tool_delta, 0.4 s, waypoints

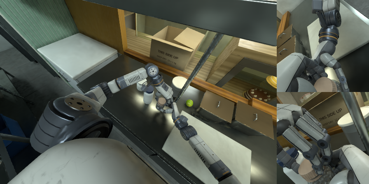R 146 546 291, -79 36 50, 52 -7 85, 46, tips 15 17 124, 20 77 125, 3 78 125, -13 78 122, -28 72 109. L 146 498 284, 0 100 0, -86 0 52, 39, tips 17 -19 125, 21 -72 126, 4 -74 125, -12 -65 121, -28 -68 109. Head 37 54. Camera 651, 0 81 58, 100 0 0

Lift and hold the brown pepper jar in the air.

R500500499500500500485t502545483i500473493m500485496r501492499l500500500 L498505501501502596485t499484497i499512498m500504499r500501500l500500500
